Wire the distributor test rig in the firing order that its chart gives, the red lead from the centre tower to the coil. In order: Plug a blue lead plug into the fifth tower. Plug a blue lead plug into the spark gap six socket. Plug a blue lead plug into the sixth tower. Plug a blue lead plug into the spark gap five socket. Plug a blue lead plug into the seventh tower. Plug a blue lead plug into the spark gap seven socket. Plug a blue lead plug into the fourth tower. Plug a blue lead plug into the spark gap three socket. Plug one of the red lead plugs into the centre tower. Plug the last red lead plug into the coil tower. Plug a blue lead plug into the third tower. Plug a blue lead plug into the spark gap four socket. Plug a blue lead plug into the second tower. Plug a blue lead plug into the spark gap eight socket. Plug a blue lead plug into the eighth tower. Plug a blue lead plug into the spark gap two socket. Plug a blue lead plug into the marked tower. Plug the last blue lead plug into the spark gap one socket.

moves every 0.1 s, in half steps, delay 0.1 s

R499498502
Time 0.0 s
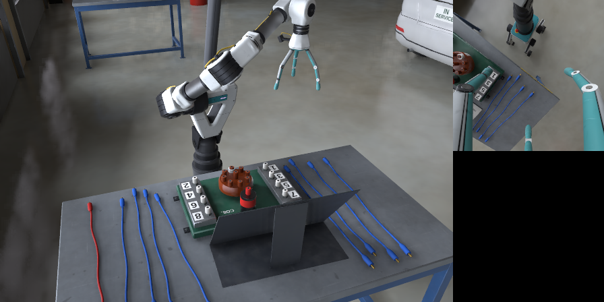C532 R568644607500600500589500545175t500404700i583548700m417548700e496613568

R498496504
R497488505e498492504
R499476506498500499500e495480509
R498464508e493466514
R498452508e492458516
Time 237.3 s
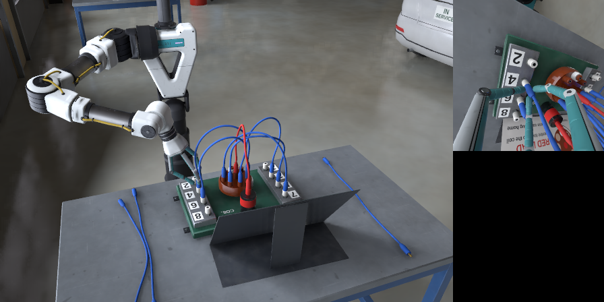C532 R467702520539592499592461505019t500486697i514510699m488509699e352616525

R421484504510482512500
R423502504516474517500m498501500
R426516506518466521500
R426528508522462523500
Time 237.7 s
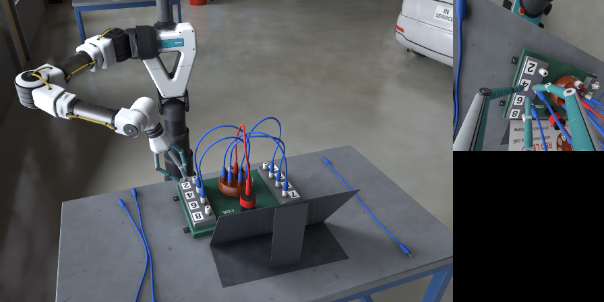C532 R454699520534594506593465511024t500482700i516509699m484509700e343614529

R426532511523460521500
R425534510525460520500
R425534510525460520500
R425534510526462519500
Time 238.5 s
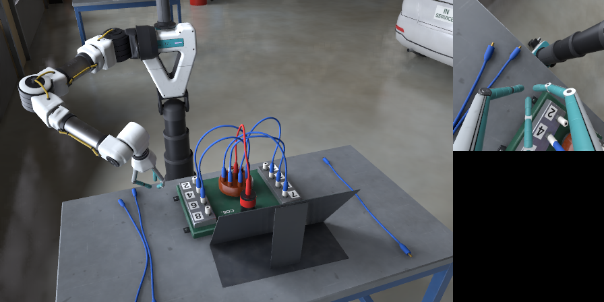C532 R427710525504591541587477543024t500482700i516509699m484509700e346618528

R425536510533464511500
R429536510534466509500
R432534509532470508500
R445528509527474505500
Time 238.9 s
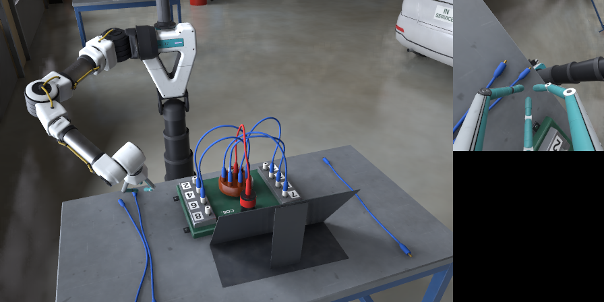C532 R411716527487580559577471557024t500482700i516509699m484509700e351624527

R460520508520482504500
R477510506512488502500
hold
hold
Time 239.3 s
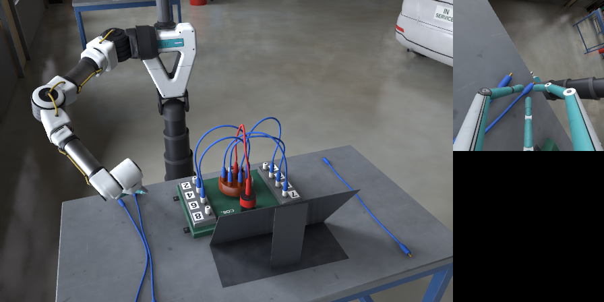C532 R405719528480573566572465560024t500482700i516509699m484509700e353627526

R501498503
hold
hold
R509516518
R514532533500498500500
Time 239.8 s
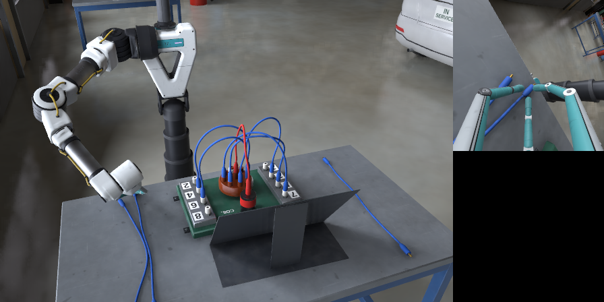C532 R404720529479572566571465561024t500482700i516509699m484509700e354627526

R514544533
R510540519t500504500i498499500m503499500
R505528507t500506500i496498500m505497500
R502518501t500506500
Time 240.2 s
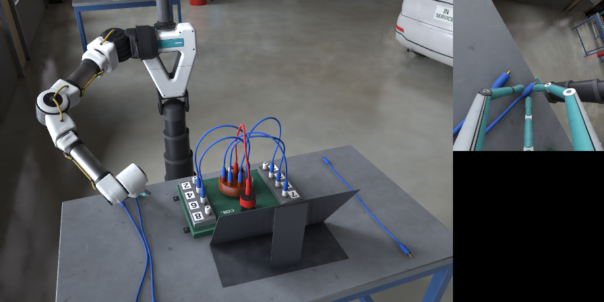C532 R406726533478572566571465561021t500484700i515509699m486509700e355630527

Rt500506500i496498500m505497500
Rt500501500i496498501m500499500
R501500507497500501500i496498500
R496498516496500500500t500506498i495497498m506494498
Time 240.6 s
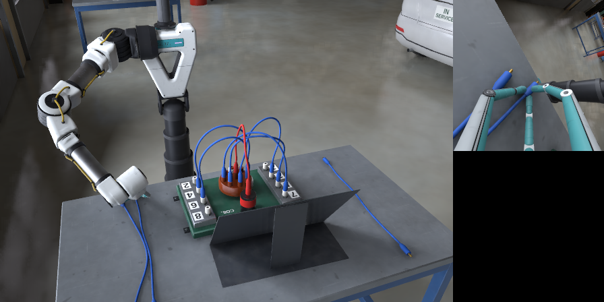C532 R406727532478572566571465561014t500488700i512507700m489509700e356631527

R491496534494500499500t500510497i492495496m510492496
R484494552492500498500
R478494572490500497500t500510497i491495497m511492496
R473494585490500497500t500510496i490494496m512491495
